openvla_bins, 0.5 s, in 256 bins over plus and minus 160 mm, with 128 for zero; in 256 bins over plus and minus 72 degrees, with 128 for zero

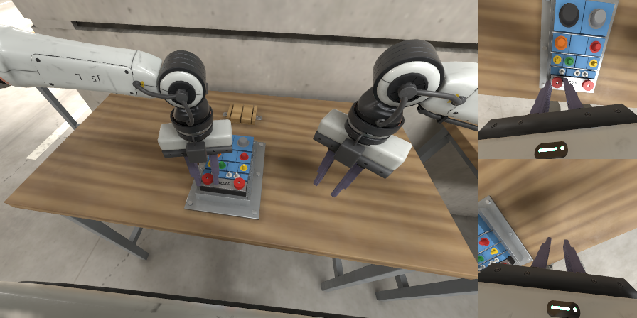R 200 58 437, 0 62 78, 73 53 -43, 32. L -78 49 477, 0 62 78, 100 -8 6, 31. Base. Head 5 52. Camera 491, 0 -62 -78

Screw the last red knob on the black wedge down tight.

128 128 128 128 128 128 64 130 128 128 128 105 99 38 128 128 128 128 128
